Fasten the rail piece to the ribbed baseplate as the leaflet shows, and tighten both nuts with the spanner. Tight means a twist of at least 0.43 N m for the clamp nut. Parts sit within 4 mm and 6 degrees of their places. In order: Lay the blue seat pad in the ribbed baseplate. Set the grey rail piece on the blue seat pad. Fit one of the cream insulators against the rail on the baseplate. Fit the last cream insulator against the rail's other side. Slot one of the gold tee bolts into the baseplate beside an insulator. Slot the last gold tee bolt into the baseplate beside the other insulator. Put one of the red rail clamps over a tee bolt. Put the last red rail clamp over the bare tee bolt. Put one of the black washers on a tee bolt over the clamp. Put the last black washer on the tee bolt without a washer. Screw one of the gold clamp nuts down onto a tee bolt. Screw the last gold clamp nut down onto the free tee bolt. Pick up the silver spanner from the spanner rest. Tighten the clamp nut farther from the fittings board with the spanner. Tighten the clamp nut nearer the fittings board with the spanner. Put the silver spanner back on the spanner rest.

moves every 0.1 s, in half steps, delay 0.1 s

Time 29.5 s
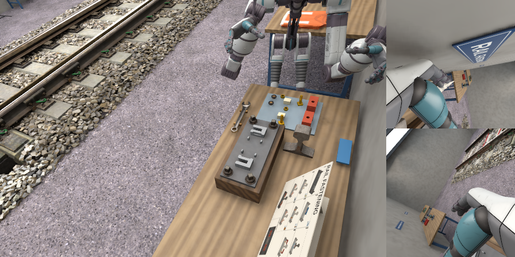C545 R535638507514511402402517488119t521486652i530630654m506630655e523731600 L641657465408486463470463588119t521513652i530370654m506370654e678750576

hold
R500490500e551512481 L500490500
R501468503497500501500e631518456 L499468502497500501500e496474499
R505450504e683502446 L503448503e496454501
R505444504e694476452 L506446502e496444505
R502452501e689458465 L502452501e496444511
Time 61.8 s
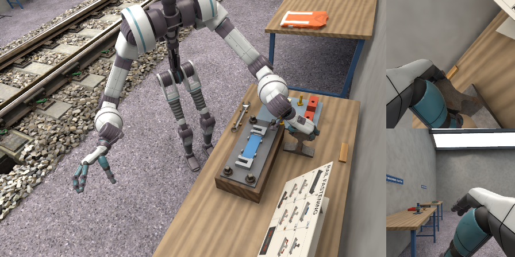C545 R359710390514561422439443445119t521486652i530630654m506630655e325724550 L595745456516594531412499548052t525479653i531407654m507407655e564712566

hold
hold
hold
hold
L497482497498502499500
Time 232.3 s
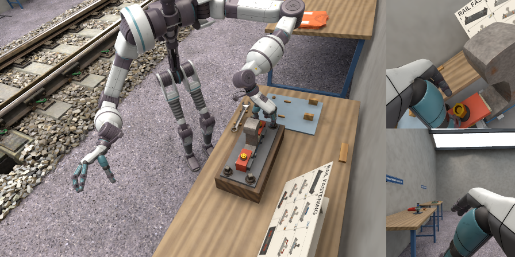C545 R359710391514560422439443445119t521486652i530630654m506630655e326724551 L552729470500600500415500553030t518479654i522411654m509446593e601643569

L512500470t503492499
L500500468t505493500
L487500470t506495500
L476500477t506499501e485498470
L468502487t506503501
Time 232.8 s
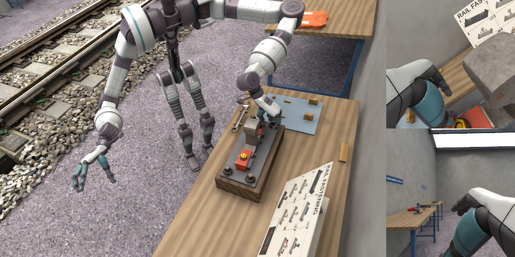C545 R359710391514560422439443445119t521486652i530630654m506630655e326724550 L555729463500600500415500553018t517467652i522411654m509446593e600643566

L466500499t504505501
L472502514t503507501
L477502524t500508501
L478502535t498508501
L480500540t496507501e507498511
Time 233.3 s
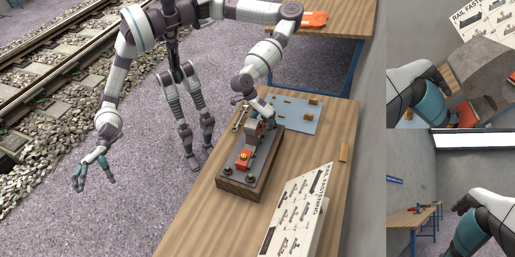C545 R358710391514560422438443445119t521486652i530630654m506630655e326724551 L547729463500600500415500553020t527469653i522411654m509446593e598644562

L488500528t495505500
Lt497501500
Lt498498500
hold
hold
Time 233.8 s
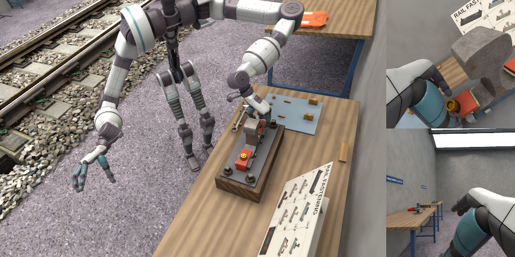C545 R359710391514560422438443445119t521486652i530630654m506630655e326724550 L545729469500600500415500553026t522475654i522411654m509446593e599643564

hold
L520500503
L541500503
L544500502
L539500498t500496499
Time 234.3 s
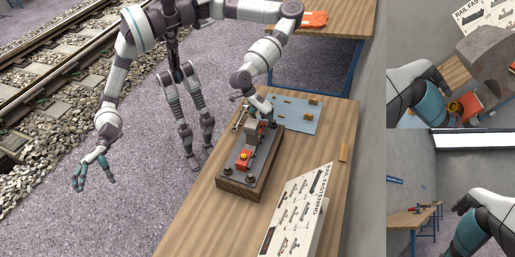C545 R358710391514560422438443445119t521486652i530630654m506630655e326724550 L549729469500600500415500553027t521476654i522411654m509446593e600643567

L530502485t501493499e502492507
L523500476t502492499e498492495
L511498468t504492499e493496485
L498504468t505494499e489504475
L485500470
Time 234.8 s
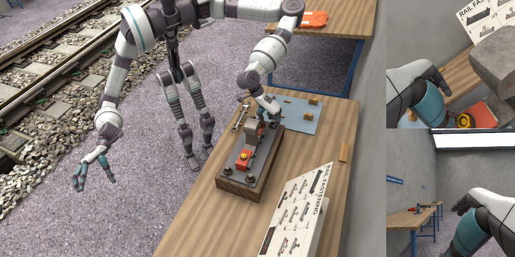C545 R359710391514561422439443445119t521486652i530630654m506630655e326724551 L556729466500600500415500553023t518472653i522411654m509446593e601642568

L476502477t505500500
L470500488t504503501
L468500500t502504501
L475498512t500504501
L480500523t499504501
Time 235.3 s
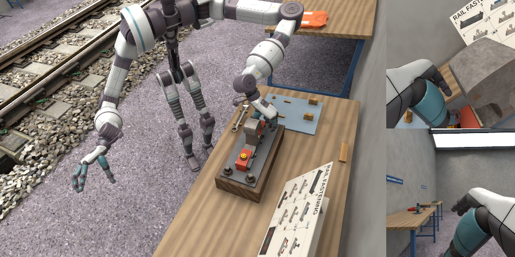C545 R358710391514560422438443445119t521486652i530630654m506630655e326724550 L550729461500600500415500553019t525468653i522411654m509446593e598643562

L490502530t496505501e505496510
L500502532t495505501
L513500530t493505500
L525502525t492502500
L533502513t491498499
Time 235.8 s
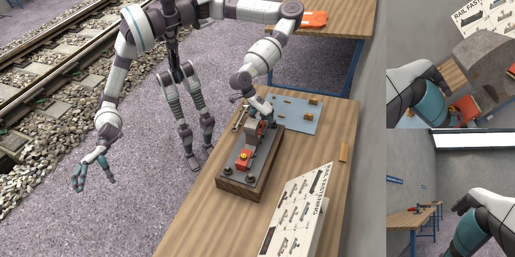C545 R358710391514560422438443445119t521486652i530630654m506630655e326724551 L548729467500600500415500553027t527476654i522411654m509446593e599643565

L535502501t494495499
L530500487t497493499
L523500476t501492499e499492496
L510500470
L500500468t505494500
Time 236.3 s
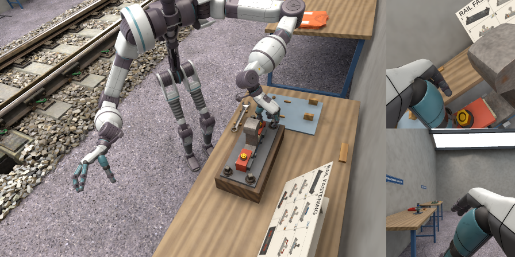C545 R359710391514560422439443445119t521486652i530630654m506630655e326724550 L555729467500600500415500553026t515474653i522411654m509446593e601642569

L486500474t505498500
L477500480t506500500
L470500490t506503501
L470500500t503504501
L475500512t501505501e496498492
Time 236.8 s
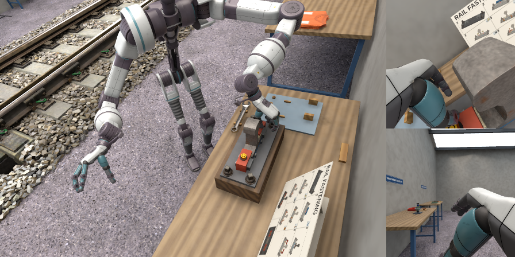C545 R359710391514560422438443445119t521486652i530630654m506630655e326724550 L552729461500600500415500553018t522467652i522411654m509446593e598643563

L477502524t499506501e500498500
L480500533t498505500e503500510
L482502540t497504500e506502513
L488500528t496504500
L496502511t497501500
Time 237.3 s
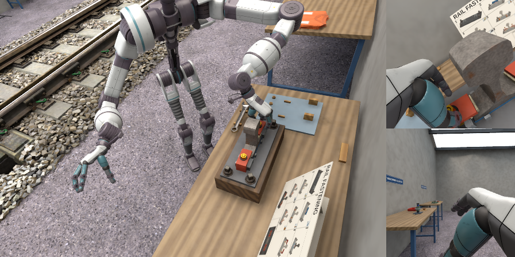C545 R359710391514560422438443445119t521486652i530630654m506630655e326724550 L545729467501600500415501553024t524473653i522411654m509446593e598643563

Lt499499500
hold
Lt500498500
hold
L510500501
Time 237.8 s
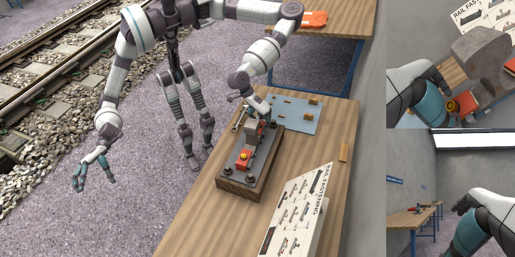C545 R359710391514560422438443445119t521486652i530630654m506630655e326724550 L545729469500600500415500553024t522473653i522411654m509446593e599643564

L531500502
L541500503
L540500501
L534500493t500494499
L528500480t501492499e500492500
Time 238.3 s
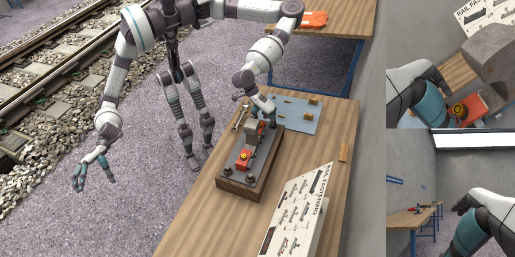C545 R358710391514560422438443445119t521486652i530630654m506630655e326724550 L552729470500600500415500553029t520478654i522411654m509446593e601643568

L519500470t503491499
L505500466t505492500
L491502470t505495500
L479500474
L472498484t504502501
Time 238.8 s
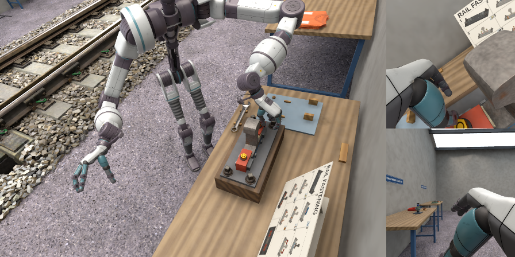C545 R359710391514560422439443445119t521486652i530630654m506630655e326724550 L555729463500600500415500553018t520467652i522411654m509446593e600642566

L470498494t502503501
L473500506t500504500e494498487
L477502518t498504500
L478500528t497506500
L478500539t496504500
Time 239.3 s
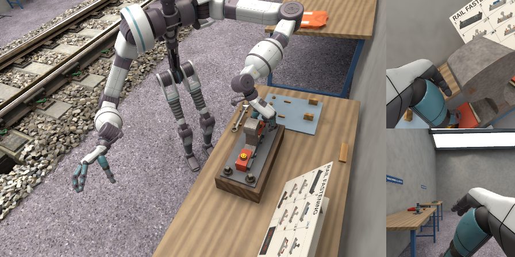C545 R359710391514560422438443445119t521486652i530630654m506630655e326724550 L548729463500600500415500553021t525470653i522411654m509446593e598643562

L484500535t495504500
L494500519t495503500
Lt499500500
hold
Lt501498500
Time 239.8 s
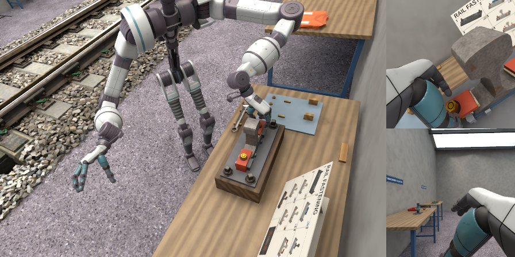C545 R359710391514560422438443445119t521486652i530630654m506630655e326724551 L545729469500600500415501553025t520474653i522411654m509446593e599644564

hold
L499500502500494500500
L501500504500468500500e488504475
L500498506500442500500
L499496502500430500500
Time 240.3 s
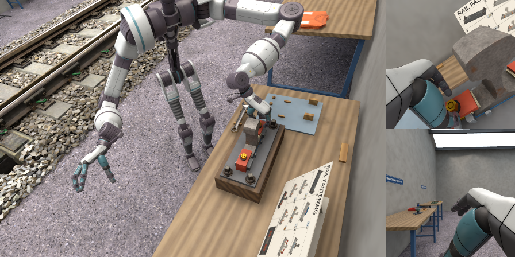C545 R359710391514560422439443445119t521486652i530630654m506630655e326724550 L545729469500600500410500544023t521472653i522411654m509446593e597645562

L497500501503426499500e464526445
L497502501503424499500e460496438
L497500501503430499500t500499500e464470439
L500496500503456499500t500496500i500503500
L500500500503484499500e491490484
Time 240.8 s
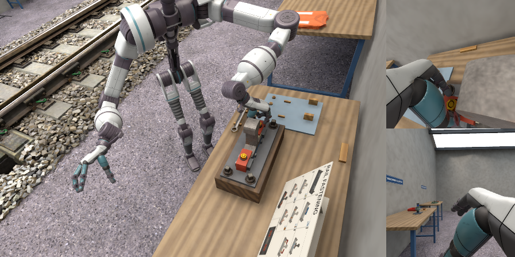C545 R359710391514560421438443445119t521486652i530630654m506630655e326724550 L545729470500600499402499479023t521472653i522411654m509446593e589646548

Lt500496500i500503500
L500498500t500496500i500503500
Li500503500
Lt500497500i500503500
Lt500497500i500503500
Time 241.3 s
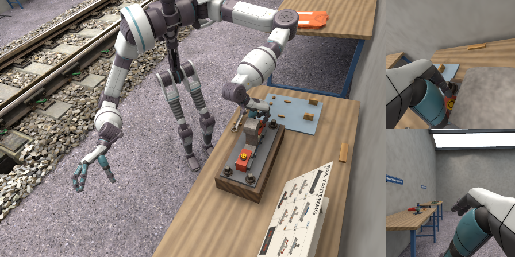C545 R359710391514560422439443445119t521486652i530630654m506630655e326724551 L545729470500600500404500472015t521466653i523415654m509446593e588645546

Lt500496500i500503500
Lt500501500i500503500
Lt500502500i500503500
Li500503500
Li500504500
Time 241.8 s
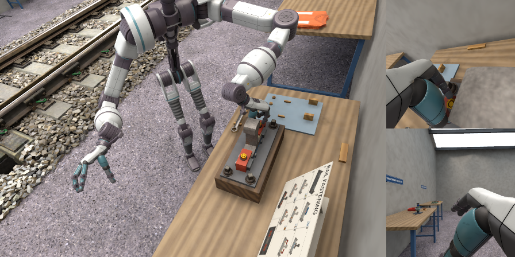C545 R359710391514560422438443445119t521486652i530630654m506630655e326724551 L544729470500600500404500472012t521466653i523420654m509446593e588645546

hold
Lt500499500i500499500
Lt501493499i501505499m500500498
Lt501489497i501509497m500501496
hold
L500500500500506500500t501490497i502510497m500500496
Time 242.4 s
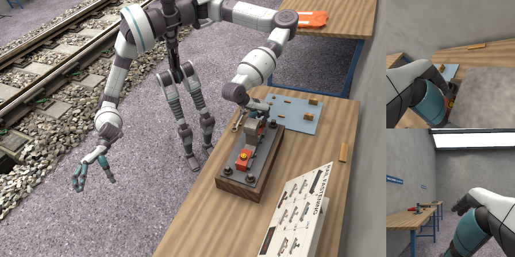C545 R359710391514560422438443445119t521486652i530630654m506630655e326724551 L544729470500600500404500472009t522464653i524423654m509447590e588645546

L501500498500544500500t501490498m500500496
L501500498499584502500t501489498m500500496e536460544
L503500499497600501500t501488498i501511497m500500496
L503500499497604501500t502487497i502513497m500500496e549456574
L501500498499606502500t502485496i502515496m500500496
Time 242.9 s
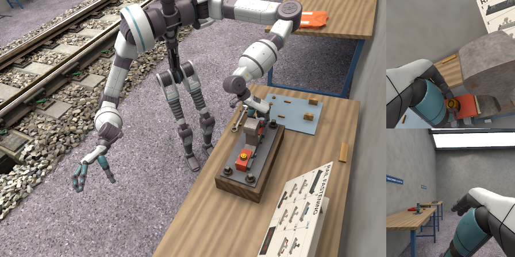C545 R358710391514560422438443445119t521486652i530630654m506630655e326724551 L545729470500600501405500532008t521463653i524423654m509447584e594639554

L501500498499606502500t503483495i503517495m500500496e547466592
L501500498497604501500m500499497e542468593
L501500498497604503500e533470583
L500500500499596504500m500498499
L500500500499588504500e514458541
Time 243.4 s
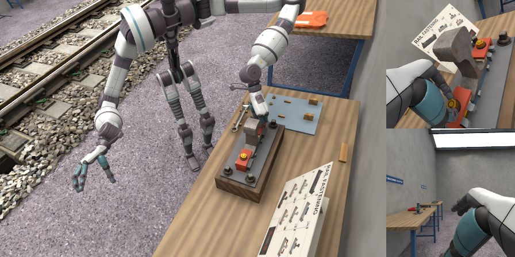C545 R359710391514560422439443445119t521486652i530630654m506630655e326724551 L544729469502600501473500596008t520463653i524424654m509446580e604629575

L499500497499574504500
L499500496499552504500
L501500496499536504500
L501500498501530503500e489456482
L500502500501530503500t504482495m500500499
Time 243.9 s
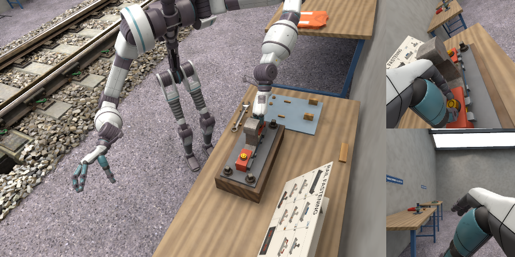C545 R359710391514560422438443445119t521486652i530630654m506630655e326724550 L544729469501600500526500596009t521463653i524424654m509444579e605619579

L499502497499530502500e478442465
L501500498500530500500e479452468
L501500498500530500500e491486484
L501502498502528501500e508530507
L499500497502528501500
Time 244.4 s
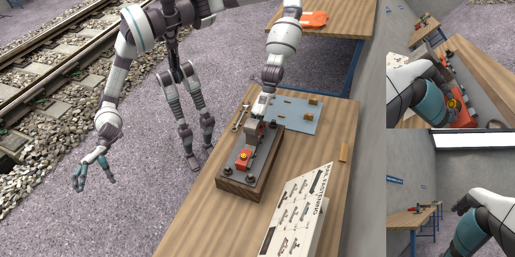C545 R358710391514560422438443445119t521486652i530630654m506630655e326724550 L544729469501600499552500585009t522464653i524424654m509444578e601608573

L498500499499530502500e520578528
L498500499499530502500e516580527
L500500500500530500500e511572518
L498502499500530500500
L498502499501542503500
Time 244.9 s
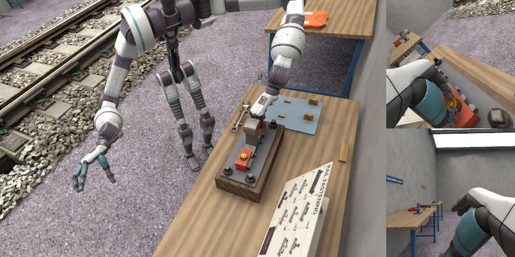C545 R359710391514560422439443445119t521486652i530630654m506630655e326724550 L544729469501600499574500567009t522464653i524424654m509444578e605625578

L498500499502560501500
L498502499502570501500e483540458
L498502499502584501500
L497502501500596500500e464526420
L497502501502604501500
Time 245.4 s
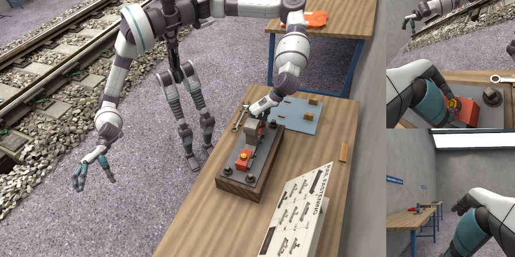C545 R359710391514560422439443445119t521486652i530630654m506630655e326724550 L544729469500600499599500510009t522464653i524424654m509444578e602637571

L497500501503602499500t502485496i501513496e450508405
L498500499503570497500t501493498i500506498
L498500499503530497500t499500500i501500500
Lt499500500i501499500
Lt498501500
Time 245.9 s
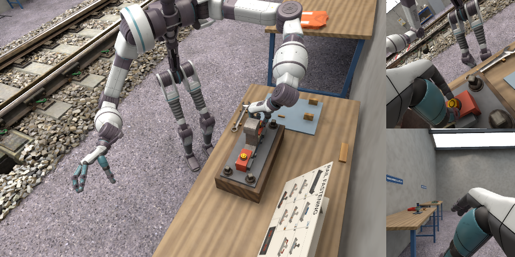C545 R359710390514560422438443445119t521486652i530630654m506630655e326724550 L544729470499600499587500452011t524465653i524423655m509444578e594639554

Li500499500
Lt499502500i500498500
Lt499505500i499493500m500501503
Lt498508500i498491500m500501507
Lt498506500i498493500m500499509
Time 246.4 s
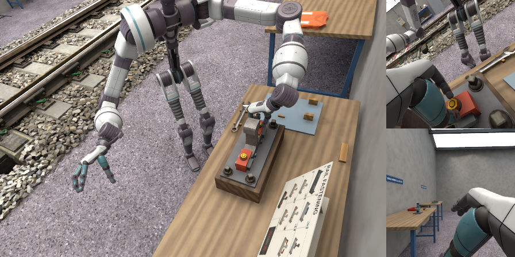C545 R359710391514560422438443445119t521486652i530630654m506630655e326724550 L543729470500600500587500452017t522469653i524418655m509445580e593639553

Lt499501500m500500508
Lm499500507
Lm499500503
Lm500500503
Lm500500502
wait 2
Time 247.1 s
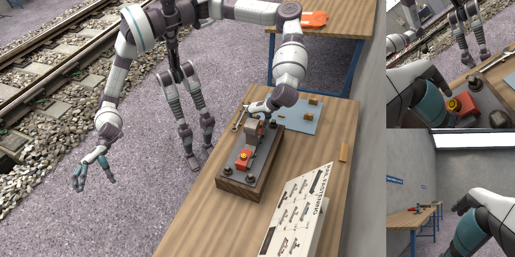C545 R359710391514560422438443445119t521486652i530630654m506630655e326724550 L543729470500600500588500452022t521472653i522412655m509445592e593639553

L500500500500458500500m500500501e522496535
L501500498500414500500
L504498501500398500500e547488590
L502498501497398501500
L501498498497406501500e535472577
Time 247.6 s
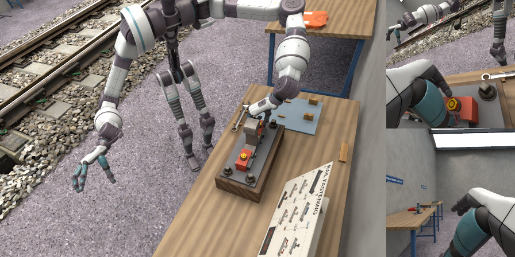C545 R359710391514560421439443445119t521486652i530630654m506630655e326724550 L544729469501600501600499509022t521472653i522412655m509446593e600638565

L500500500497416501500
L499498497497428501500e517454544
L500498500497444501500
L502500501497456501500
L502502501497460501500e499452502
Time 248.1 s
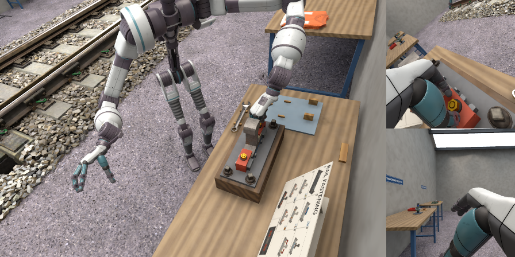C545 R359710391514560422438443445119t521486652i530630654m506630655e326724550 L544729469501600501573499569022t521472653i522412655m509446593e605628578

L501498498498462499500
L500498500500462500500e496464499
L497500501500462500500e504502512
L499500502500462500500e511536525
L502502501500460500500e513558530
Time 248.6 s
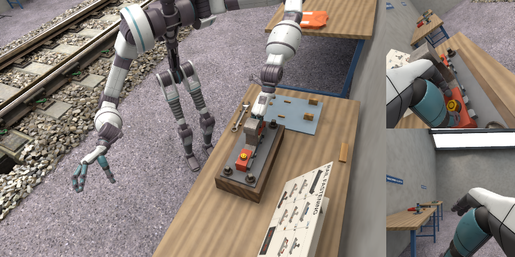C545 R358710391514561422438443445119t521486652i530630654m506630655e326724550 L544729469500600501544499590022t521472653i522412655m509446593e605619579

L503496497498460499500e511564531
L502502501498458499500
L503500499499448497500
L500500500501436498500
L500500500498434499500t500497500i500502500
